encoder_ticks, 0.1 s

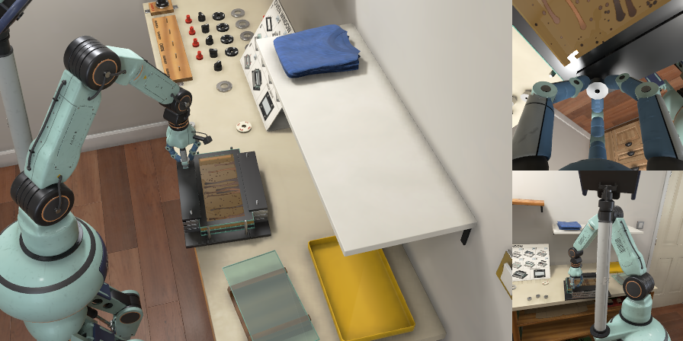R joints -33 24 115 -7 35 -167, 358 238 99, 0 0 -100, -91 -42 0, 23, tips 0 -20 146, 17 9 146, -17 9 146. Torso joints 284. Base. Camera 296 -1136 1491, 14 67 -73, 97 -24 -3
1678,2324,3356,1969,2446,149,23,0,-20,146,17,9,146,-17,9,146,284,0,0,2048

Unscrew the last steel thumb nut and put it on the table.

1673,2310,3346,1973,2470,204,7,0,-9,141,5,1,139,-4,2,139,284,0,0,2048
